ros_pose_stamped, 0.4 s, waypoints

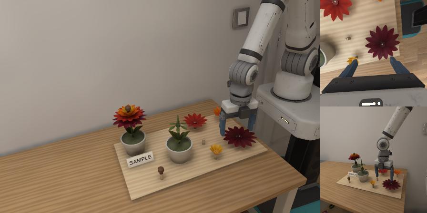R 428 160 912, 0 0 -100, -100 8 0, 97. Camera 834 745 1449, -19 -83 -53, -96 27 -8
pose: {position: {x: 0.4276, y: 0.1602, z: 0.9115}, orientation: {x: 0.679, y: -0.734, z: 0.000, w: 0.000}}
gripper: {position: 0.0965}

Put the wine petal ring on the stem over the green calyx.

pose: {position: {x: 0.3908, y: 0.1684, z: 0.8636}, orientation: {x: 0.689, y: -0.725, z: 0.000, w: 0.000}}
